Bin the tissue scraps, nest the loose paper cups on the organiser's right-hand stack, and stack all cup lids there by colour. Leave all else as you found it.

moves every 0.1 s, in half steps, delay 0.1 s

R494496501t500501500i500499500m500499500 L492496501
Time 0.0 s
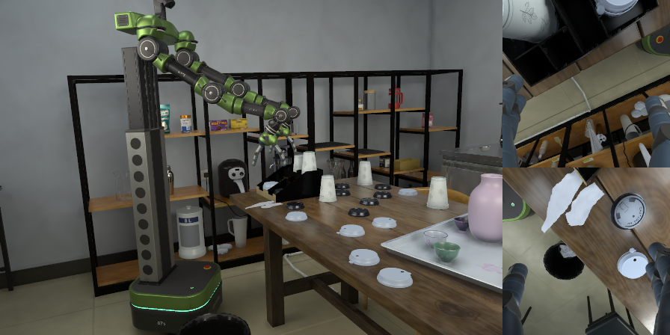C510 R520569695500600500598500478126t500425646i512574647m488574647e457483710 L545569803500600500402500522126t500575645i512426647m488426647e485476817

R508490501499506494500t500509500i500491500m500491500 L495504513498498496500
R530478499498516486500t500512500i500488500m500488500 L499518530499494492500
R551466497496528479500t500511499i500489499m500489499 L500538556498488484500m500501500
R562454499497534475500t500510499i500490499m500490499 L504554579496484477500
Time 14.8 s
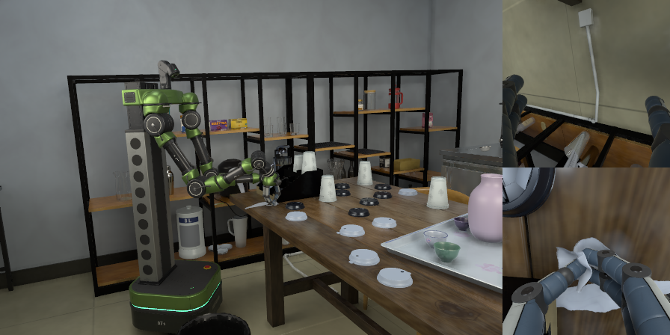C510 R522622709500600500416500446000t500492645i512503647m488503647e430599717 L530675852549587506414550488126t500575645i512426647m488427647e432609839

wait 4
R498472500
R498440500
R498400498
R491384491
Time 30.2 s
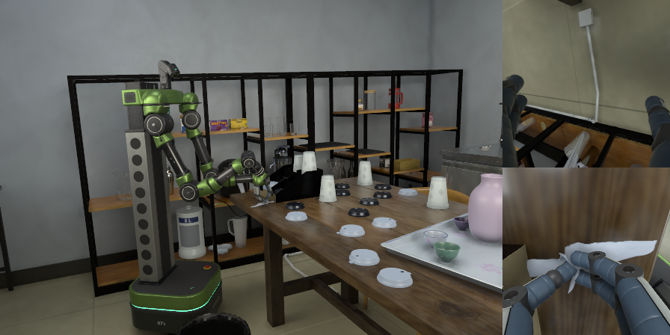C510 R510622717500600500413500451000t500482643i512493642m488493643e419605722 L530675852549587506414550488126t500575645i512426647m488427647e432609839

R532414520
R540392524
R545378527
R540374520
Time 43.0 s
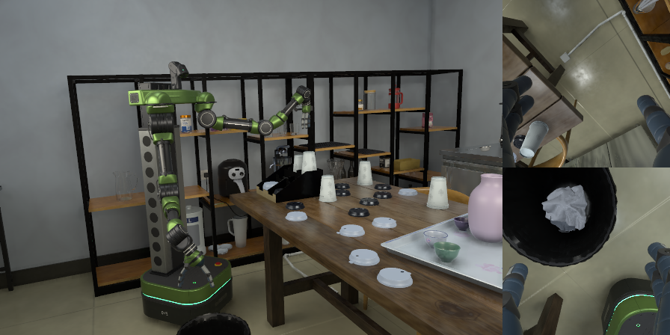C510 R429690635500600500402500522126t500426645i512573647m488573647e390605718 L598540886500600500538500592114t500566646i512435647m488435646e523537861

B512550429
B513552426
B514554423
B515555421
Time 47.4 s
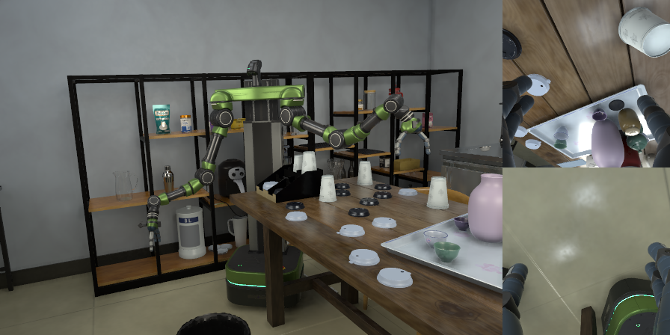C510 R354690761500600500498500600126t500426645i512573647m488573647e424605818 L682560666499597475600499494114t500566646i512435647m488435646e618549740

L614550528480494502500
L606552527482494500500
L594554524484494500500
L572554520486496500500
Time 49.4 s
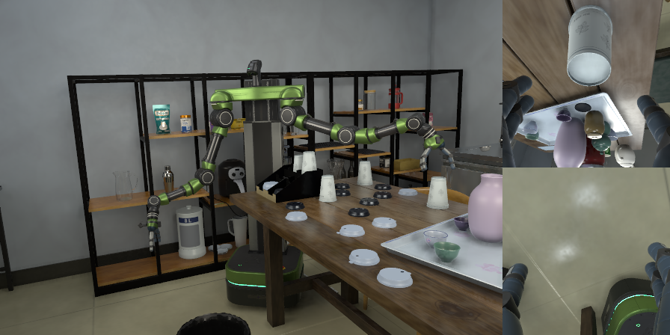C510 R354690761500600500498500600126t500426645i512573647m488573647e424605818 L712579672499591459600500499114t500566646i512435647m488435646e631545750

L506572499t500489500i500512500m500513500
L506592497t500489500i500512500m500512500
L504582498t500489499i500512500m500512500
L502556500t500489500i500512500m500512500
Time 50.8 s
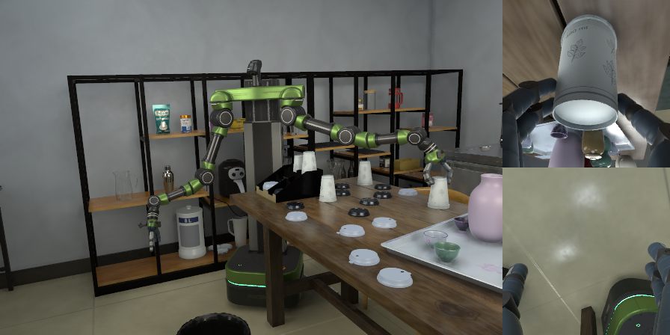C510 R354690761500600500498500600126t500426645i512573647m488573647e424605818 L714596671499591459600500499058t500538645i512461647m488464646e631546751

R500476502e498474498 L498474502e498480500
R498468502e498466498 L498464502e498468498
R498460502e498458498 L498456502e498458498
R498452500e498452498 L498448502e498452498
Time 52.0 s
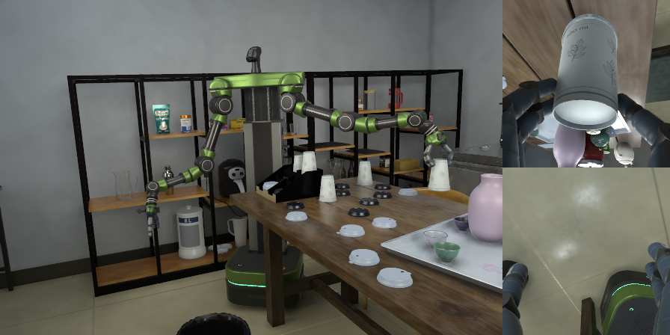C510 R354667761500600500498500600126t500426645i512573647m488573647e425585819 L714574672499591459600500499058t500538645i512462646m488465647e630526751

R498448502e498448498 L498444504e500446498
R500448502e498448498 L498446504e500448498
R500450502e498446498 L500446504e500446498
R500448502e498446498 L500446504e500446498
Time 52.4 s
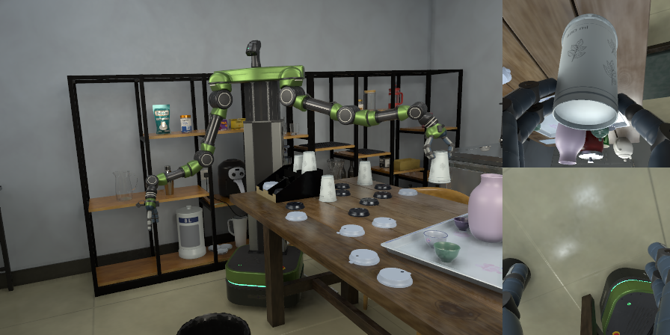C510 R354657761500600500498500600126t500426645i512573647m488573647e425574819 L713564671499591459600500499058t500538645i512462646m488465647e630515751

R500448500e498446498 L498444502e500446498
R498448500e498446498 L498446502e498446498
R498450502e498446498 L498446502e498446498
R498446502e500448500 L498444504e500446498
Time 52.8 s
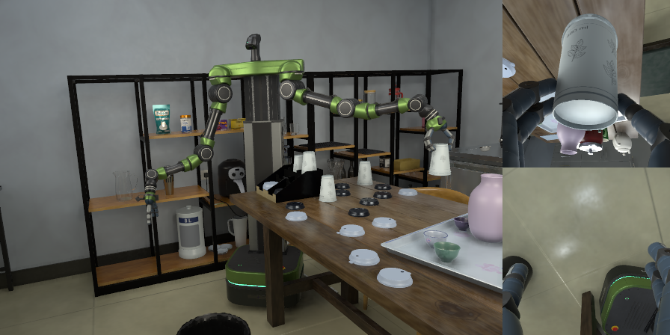C510 R354649761500600500498500600126t500426645i512573647m488573647e425565818 L714555671500591459600500499058t500538645i512462646m488465647e630506751

R500446502e500448500 L498442504e498448498
R500446502e500448500 L498444504e498448498
R500450502e498448498 L498446504e498446498
R500450502e498446498 L498446502e500446498
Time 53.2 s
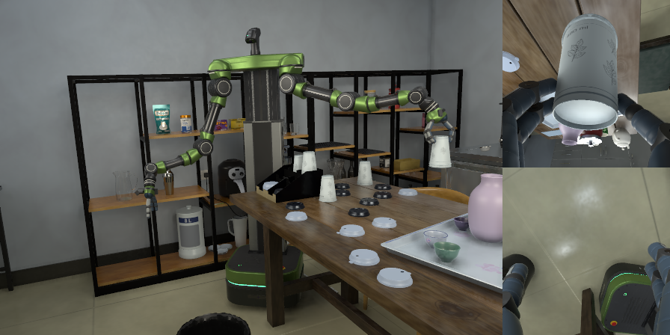C510 R354640761500600500498500600126t500426645i512573647m488573647e425557819 L714546672500591459600500499058t500538645i512462646m488465647e630497751

R498448502e498446498 L498444502e500444498
R498448502e498446498 L498444502e500446498
R498448502e498448498 L498446504e500446498
R500448502e500448500 L498446504e500448498
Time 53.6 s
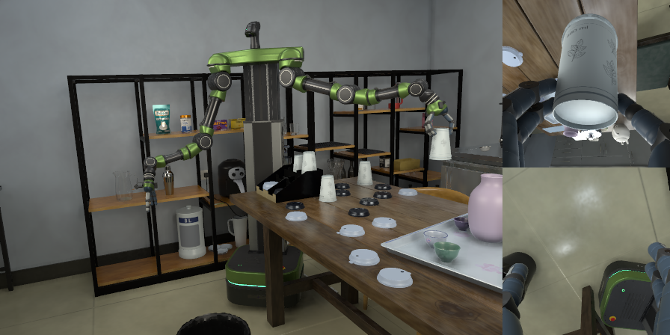C510 R354631761500600500498500600126t500426645i512573647m488573647e425548819 L714537671500591459600500499058t500538645i512462646m488465647e630488751

R500448502e498448498 L498448504e500448498
R500448502e498448498 L500446504e500446498
R500448502e498448498 L498444504e500446498
R498448502e498446498 L498444504e500446498
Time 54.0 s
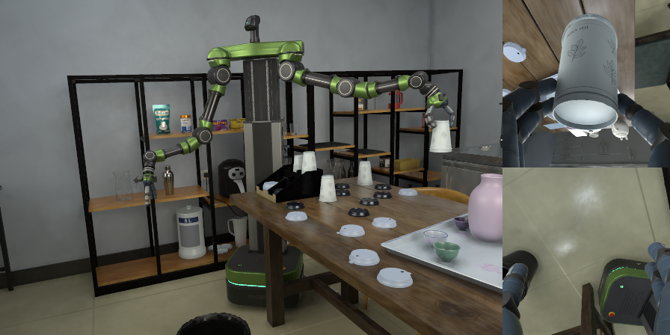C510 R354623761500600500498500600126t500426645i512573647m488573647e425541819 L714530671499591459600500499058t500538645i512462646m488465647e630482751

R498448502e498446498 L498444504e498446498
R498450502e498446498 L498446504e498446498
R500448502e500448498 L498444504e500446498
R500448502e500448498 L498446504e498446498
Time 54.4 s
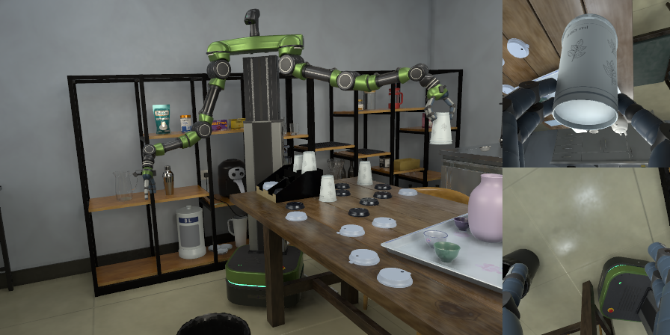C510 R354614761500600500498500600126t500426645i512573647m488573647e425532819 L714521671499591459600500499058t500538645i512462646m488465647e630473751

R500446502e500448500 L498444502e498446498
R500448502e498448498 L498446502e498446498
R498450502e498448498 L498446502e498446498
R498456502e496448498 L498452504e498448498
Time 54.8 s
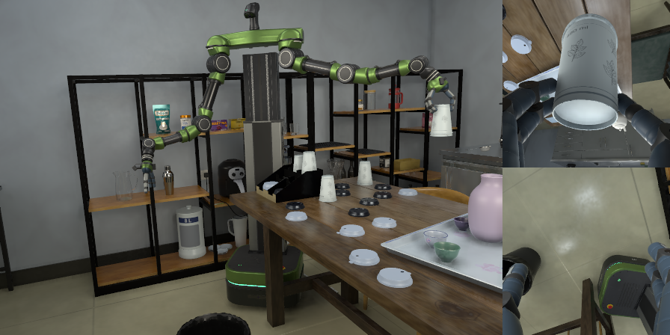C510 R354604761500600500498500600126t500426645i512573647m488573647e425521819 L714511671500591459600500499058t500538645i512462646m488465647e630462751

R498462502e494446495 L498458504e498450498
R500470502e494454497 L498466504e498458498
R500478502e496468498 L498476504e498470498
hold
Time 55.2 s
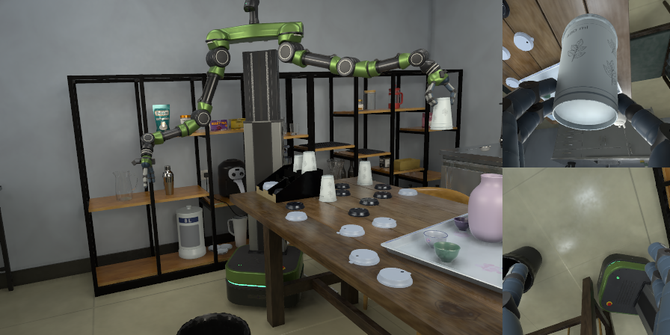C510 R354598761500600500498500600126t500426645i512573647m488573647e424514818 L714505671500591459600500499058t500538645i512462646m488465647e630455751

hold
hold
hold
B500494505
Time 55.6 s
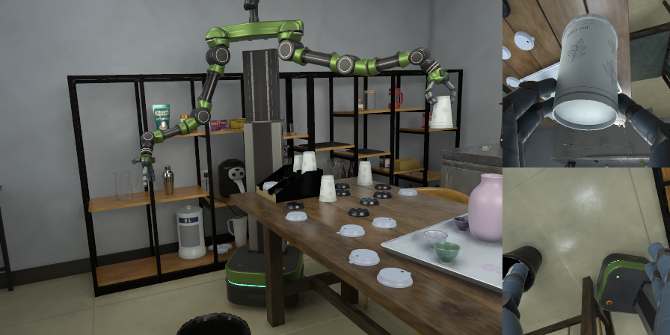C510 R354597761500600500498500600126t500426645i512573647m488573647e424513818 L714504671500591459600500499058t500538645i512462646m488465647e630454751

L498494504 B499482515
B498467526
B498455536
B498446542
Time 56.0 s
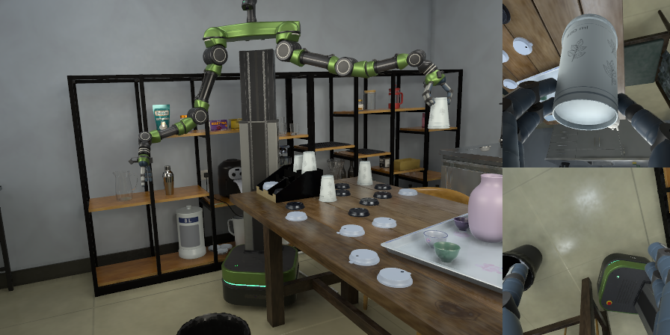C510 R350597754499600500492500600126t500426645i512573647m488573647e418513816 L715505685501591460600501505058t500538645i512462646m488465647e627455758

B498442545
B498443545
B498449542
B498459534
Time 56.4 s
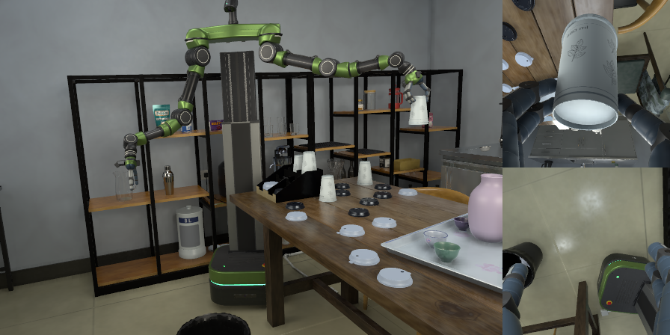C510 R336598737500600500477500597126t500426645i512573647m488573647e394513808 L706503725508591460598500520058t500538645i512462646m488465647e610454785

B499472524
B500487512
hold
hold
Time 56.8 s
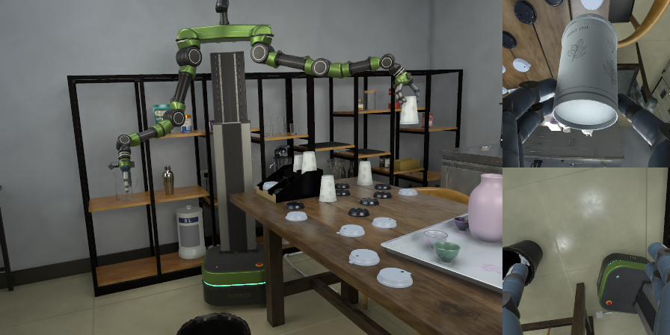C510 R334598731500600500473500596126t500426645i512573647m488573647e389513805 L705503735510591460597500525058t500538645i512462646m488465647e605454791

hold
hold
hold
hold
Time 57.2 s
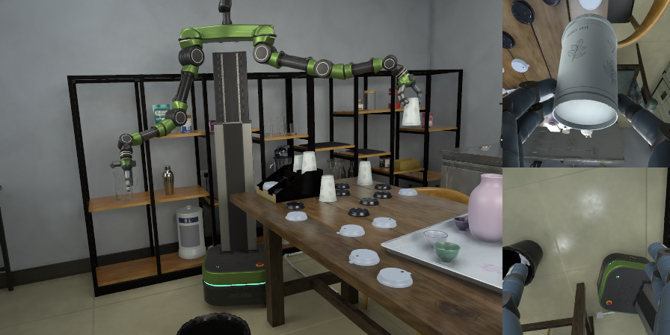C510 R336597731500600500473500596126t500426645i512573647m488573647e389513805 L707504736509591460597501525058t500538645i512462646m488465647e605454791

hold
hold
R502498502
hold
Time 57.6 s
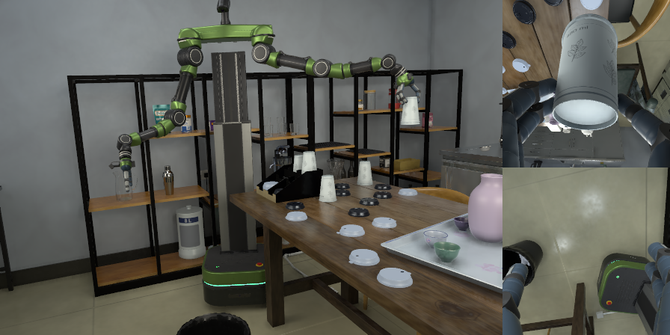C510 R335597732500600500473500596126t500426645i512573647m488573647e389513805 L705504735510591460597500524058t500538645i512462646m488465647e605454791

hold
hold
L471500505
L445506508500498500500
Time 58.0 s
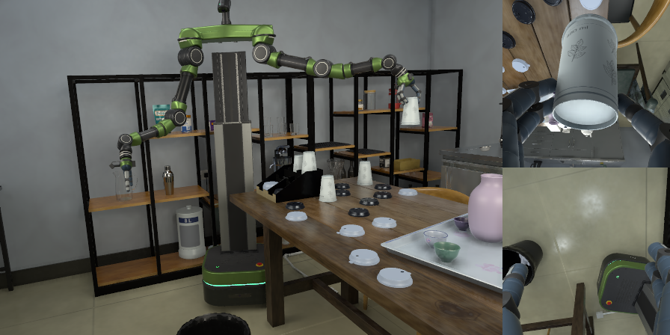C510 R335597732500600500473500596126t500426645i512573647m488573647e389513805 L706504736510591460597500525058t500538645i512462646m488465647e605454791

L414516513500496500500
L391518519500494500500
L375522521500494502500
L363524522500494502500
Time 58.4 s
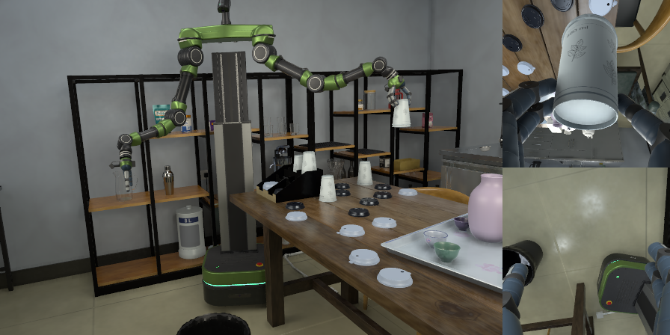C510 R335597732500600500473500596126t500426645i512573647m488573647e389513805 L689507738511591461596500527058t500538645i512462646m488465647e592480794

L359526521500494502500
L357526523500494502500
L359526523500494502500
L359526523502494502500
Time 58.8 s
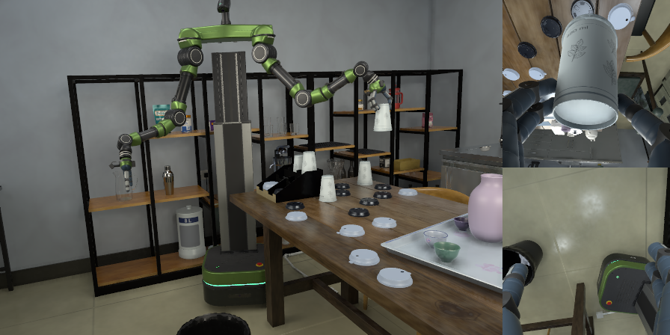C510 R335597732500600500473500596126t500426645i512573647m488573647e389513805 L668511741513591461595500531058t500538645i512462646m488465647e580494797

L361528521502494502500
L361528519502494502500
L361528521500494502500
L359526521500494502500
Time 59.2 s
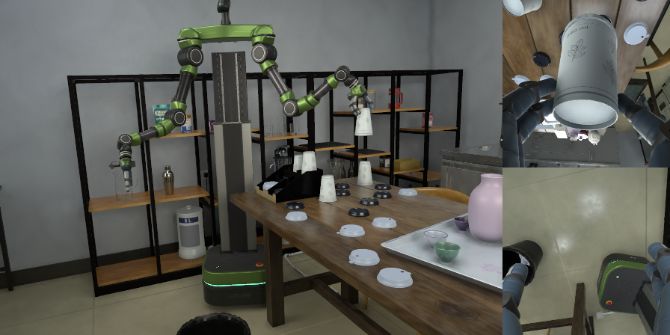C510 R335597732500600500473500596126t500426645i512573647m488573647e389513805 L645516744514591462594500534058t500538645i512462646m488465647e563507803

L359526521500494502500
L361528521500494502500
L361528521502494502500
L363528522502494502500
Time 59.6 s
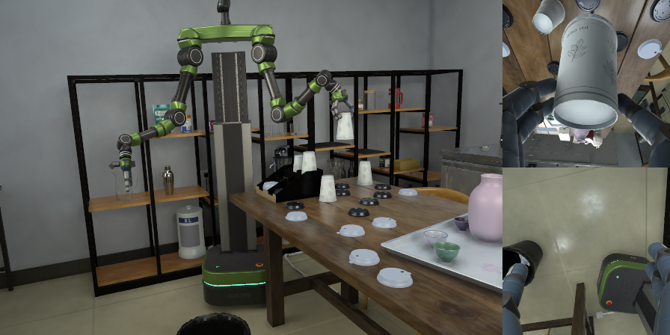C510 R335597732500600500473500596126t500426645i512573647m488573647e389513805 L618521748515591462592501538058t500538645i512462646m488465647e542517813

L365528520500494502500
L369528520500494500500
L379526519500494500500
L389522518
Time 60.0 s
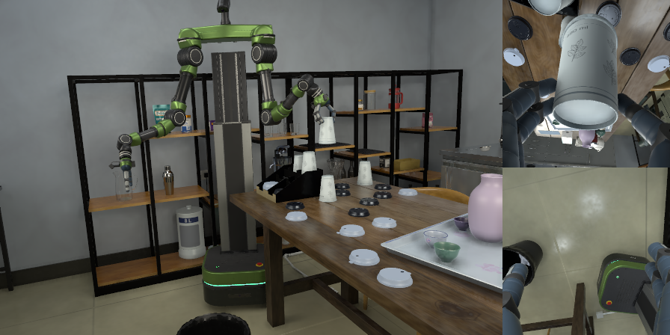C510 R335597732500600500473500596126t500426645i512573647m488573647e389513805 L598525750517591463591500541058t500538645i512462646m488465647e531519822

L404520516500496502500
L418518513
L435520509500498502500
L451526509500498502500
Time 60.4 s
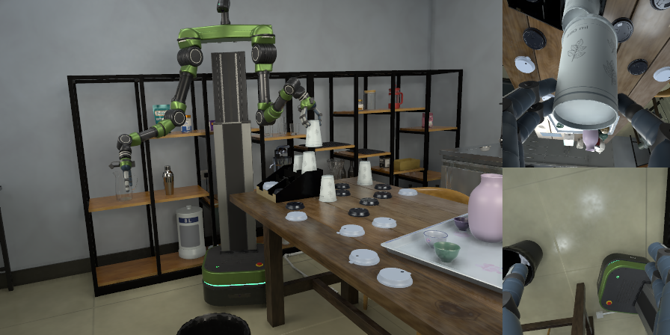C510 R335598732500600500473500596126t500426645i512573647m488573647e389513805 L582529753517591463590500544058t500538645i512462646m488465647e524520832

L469534507
L481544504
L492558503
L498570504
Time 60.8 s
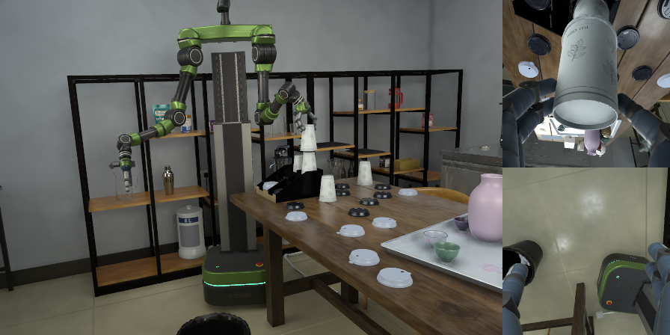C510 R335598732500600500473500596126t500426645i512573647m488573647e389513805 L576535753517591463590501544058t500538645i512462646m488465647e521519838

L500582502
L502590502
L502590502
L502584504
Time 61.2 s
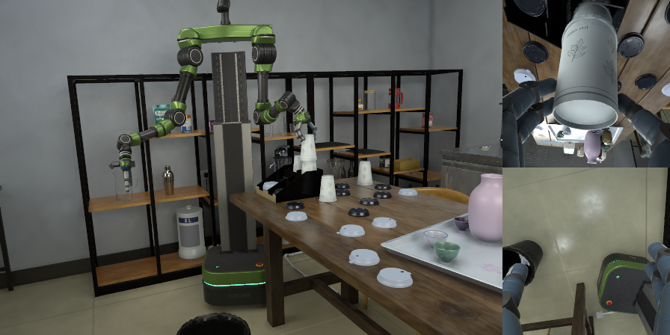C510 R335598732500600500473500596126t500426645i512573647m488573647e389513805 L576549753517591463590501544058t500538645i512462646m488465647e519519843

L500572504
L500560502
L500548502
L502538502
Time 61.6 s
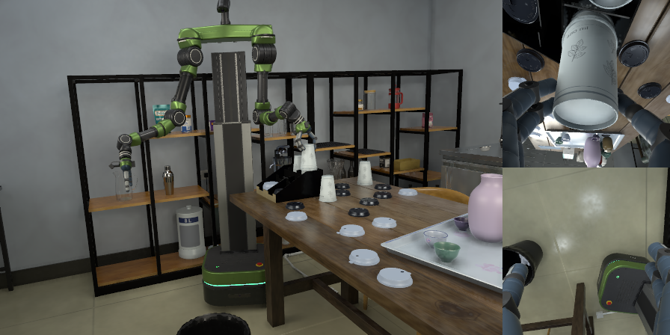C510 R335598732500600500473500596126t500426645i512573647m488573647e389513805 L576561753517591463590501544058t500538645i512462646m488465647e518518846

L502524502
hold
hold
hold
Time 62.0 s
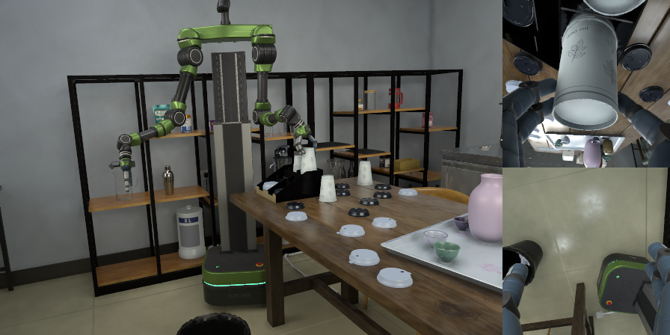C510 R335598732500600500473500596126t500426645i512573647m488573647e389513805 L576565753517591463590501544058t500538645i512462646m488465647e518518846

hold
hold
L502500504
L504502504
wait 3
L502500502t500495500i500506499m500504499
Lt500498500i500502500m500501500
Lt500501500i500499500m500499500
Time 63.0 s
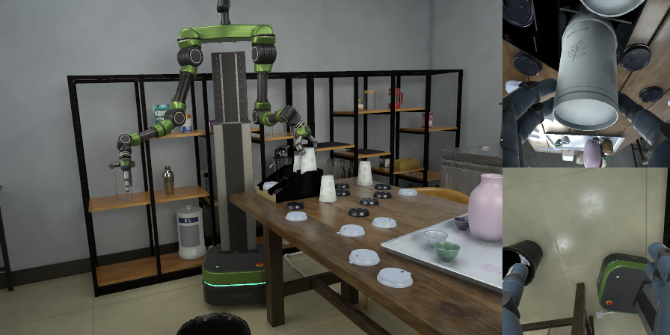C510 R335598732500600500473500596126t500426645i512573647m488573647e389513805 L576565754517591463590501544060t500540645i512461646m488464646e518518846

Lt500502500i500498500m500498500
Lt500503500i500497500m500497500
L502494502500502500500t500504500i500496500m500495500
L502472500t500510500i500489500m500487500
L503450494502504500500t500518500i500482500m500480500
L511456473510514501500t500522500i500478500m500477500
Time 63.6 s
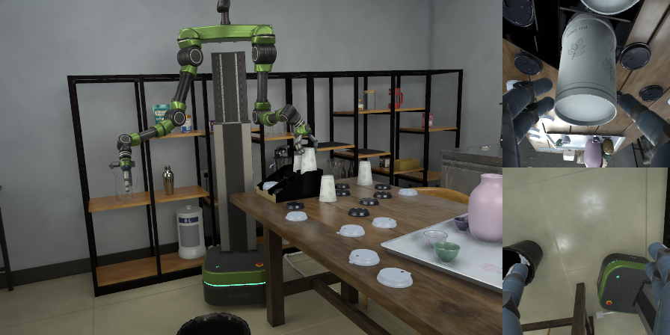C510 R335598732500600500473500596126t500426645i512573647m488573647e389513805 L576563754517591463590501544076t500547645i512453647m488455647e518518846

L521480452518526502500i500485500m500483500
L531514437524534503500
L536538431526538503500
L539548432526540505500
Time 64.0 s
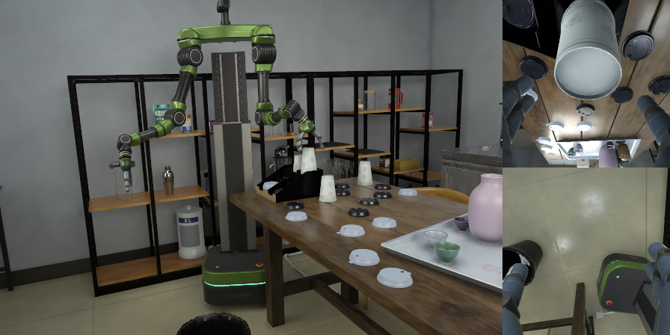C510 R335598732500600500473500596126t500426645i512573647m488573647e389513805 L580562744510596473596498527114t500566645i512435647m488435647e523520833

L541548434526540505500
L543544436524540503500
L545540436524540501500
L549540439524540501500
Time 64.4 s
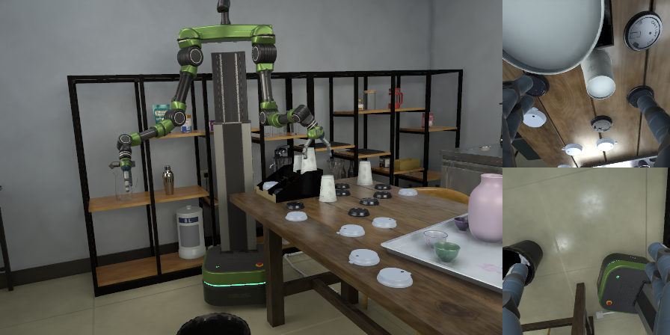C510 R335597732500600500473500596126t500426645i512573647m488573647e389513805 L587570733503599486600498503114t500566645i512435647m488434647e531519818

L549542441522540502500
L544546450518534502500
L534546461514528501500
L522534480
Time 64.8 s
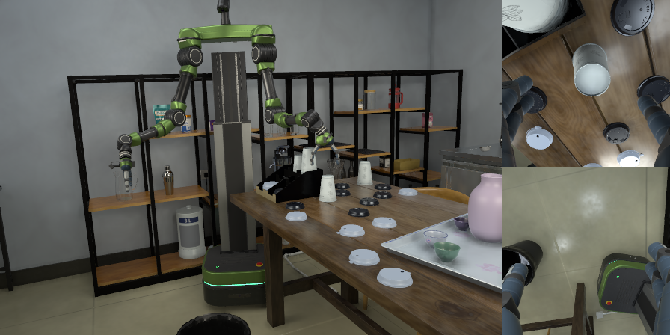C510 R335598731500600500473500596126t500426645i512573647m488573647e389513805 L594577724500600497599500484114t500566645i512435647m488434647e536516807

L511516493504508498500
hold
hold
L500498502498500500500
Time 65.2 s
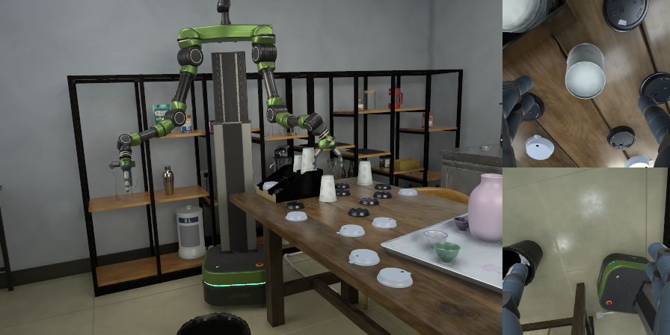C510 R335597732500600500473500596126t500426645i512573647m488573647e389513805 L596580723500600500598500478114t500566645i512435647m488434647e539514803

hold
hold
L500540500t500491500i500508500m500508500
L500580500t500487500i500511500m500511500
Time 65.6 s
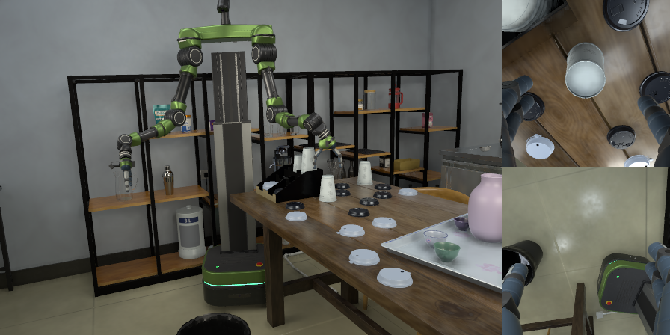C510 R335597732500600500473500596126t500426645i512573647m488573647e389513805 L596582723500600500598500478111t500564645i512437647m488436647e539514803

L500598500t500488500i500511500m500511500
L500588500t500488500i500511500m500511500
L500560502t500488500i500511500m500511500
L500532502t500488500i500511500m500511500
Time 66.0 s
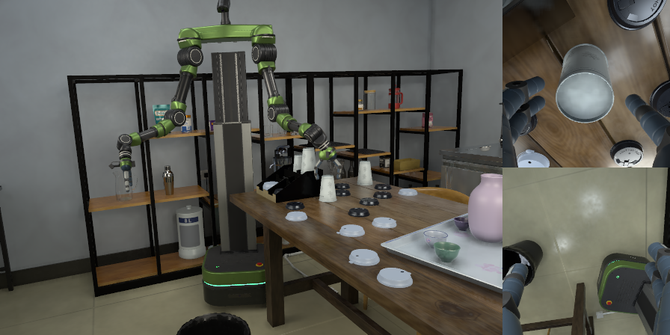C510 R335597732500600500473500596126t500426645i512573647m488573647e389513805 L596596722500600500598500478084t500550645i512450647m488449647e540513800

Lt500488500i500511500m500511500
L500504502t500488500i500512500m500511500
L500500502t500488500i500512500m500512500
Lt500501500i500499500m500512500
